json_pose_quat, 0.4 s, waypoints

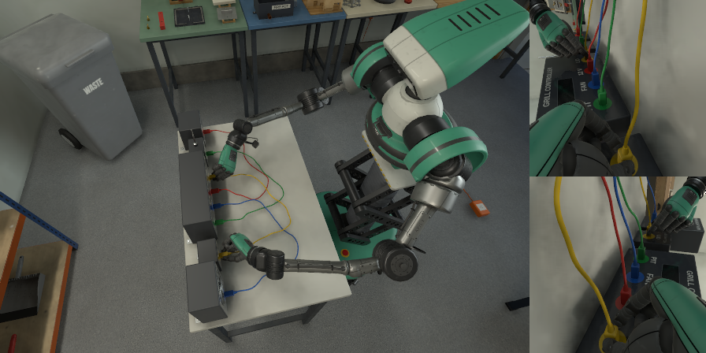R 680 -91 867, 77 1 -64, -3 100 -1, 2, tips 17 35 124, 16 58 125, 7 45 63, -10 43 56, -22 41 51. L 682 227 868, 79 -2 -61, 4 100 1, 1, tips 19 -35 124, 16 -58 126, 7 -45 63, -10 -43 56, -22 -42 51. Base. Camera 620 569 1801, -12 -55 -83, -98 21 0
{"right": {"position": [0.680, -0.091, 0.867], "rotation": [0.427, -0.015, 0.904, 0.001], "gripper": 0.002, "thumb": [0.017, 0.035, 0.124], "index": [0.016, 0.058, 0.125], "middle": [0.007, 0.045, 0.063], "ring": [-0.010, 0.043, 0.056], "little": [-0.022, 0.041, 0.051]}, "left": {"position": [0.682, 0.227, 0.868], "rotation": [0.442, 0.019, 0.897, -0.002], "gripper": 0.001, "thumb": [0.019, -0.035, 0.124], "index": [0.016, -0.058, 0.126], "middle": [0.007, -0.045, 0.063], "ring": [-0.010, -0.043, 0.056], "little": [-0.022, -0.042, 0.051]}, "base": [0.000, 0.000, 0.000]}

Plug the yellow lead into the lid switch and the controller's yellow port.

{"right": {"position": [0.681, -0.091, 0.867], "rotation": [0.430, -0.012, 0.903, -0.001], "gripper": 0.000, "thumb": [0.019, 0.062, 0.111], "index": [0.022, 0.028, 0.110], "middle": [0.007, 0.045, 0.064], "ring": [-0.010, 0.043, 0.057], "little": [-0.022, 0.042, 0.050]}, "left": {"position": [0.684, 0.229, 0.868], "rotation": [0.446, 0.013, 0.895, 0.001], "gripper": 0.000, "thumb": [0.019, -0.064, 0.111], "index": [0.022, -0.027, 0.110]}, "base": [0.001, 0.000, 0.000]}
